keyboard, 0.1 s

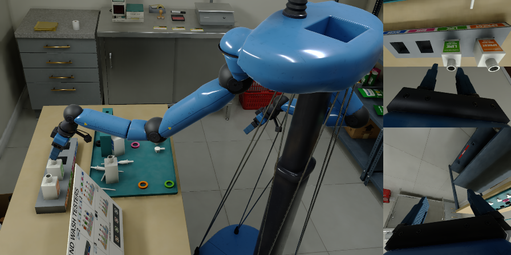R 373 1031 1481, -39 85 35, -67 0 -74, 94. L -484 993 1164, -43 90 5, -13 -1 -99, 45. Base. Camera 1160, 4 58 81, 100 -7 0

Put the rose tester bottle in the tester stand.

L> d11 w5
